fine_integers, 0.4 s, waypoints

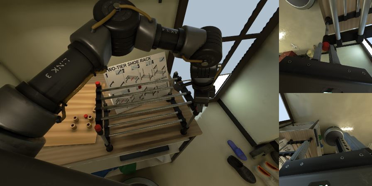R 382 -420 394, 0 0 -100, -84 -54 0, 110. L 477 -169 263, -3 -28 -96, 100 -9 0, 21. Head 13 49. Camera 125 17 706, 64 14 -76, 22 -98 0
38193,-42004,39398,-27544,15083,-17,11000,47727,-16883,26319,21699,19748,-3133,2149,2213,8613

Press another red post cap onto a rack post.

38242,-42013,39413,-27547,15081,-15,11000,47740,-16825,26613,21709,19757,-3089,0,2208,8613
